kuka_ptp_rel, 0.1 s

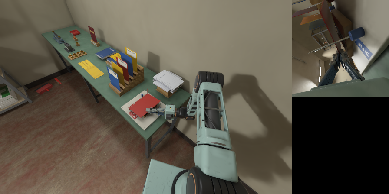R joints -2 78 -4 95 -95 -87 102, 438 263 61, -10 99 -14, -8 -14 -99, 1. Torso joints 426. Base. Head 16 50. Camera -6 156 758, 62 18 -77, 28 -96 0

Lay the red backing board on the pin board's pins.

PTP_REL {A1 0.00, A2 0.02, A3 -0.01, A4 -0.04, A5 -0.01, A6 -0.02, A7 0.05}
GRIP(10.9)
